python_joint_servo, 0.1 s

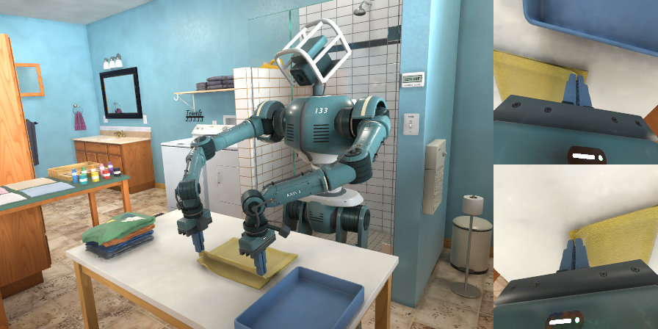R joints 74 27 -93 65 85 -79 -52, 535 -180 895, -11 1 -99, -99 0 11, 3. L joints 73 11 -93 56 83 -80 -44, 535 75 892, -11 0 -99, 99 0 -11, 2. Torso joints 493. Base. Camera 1231 612 1382, -76 -62 -20, -62 78 -5
right.servo_j([1.284, 0.466, -1.629, 1.130, 1.491, -1.374, -0.899])
right.gripper.move(0.003)
left.servo_j([1.272, 0.200, -1.619, 0.983, 1.457, -1.399, -0.772])
left.gripper.move(0.002)
torso.move(0.493)
base.move(0.000, 0.000, 0.000)

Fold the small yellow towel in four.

right.servo_j([1.283, 0.467, -1.631, 1.132, 1.484, -1.371, -0.900])
right.gripper.move(0.006)
left.servo_j([1.270, 0.207, -1.618, 0.992, 1.451, -1.390, -0.771])
left.gripper.move(0.000)
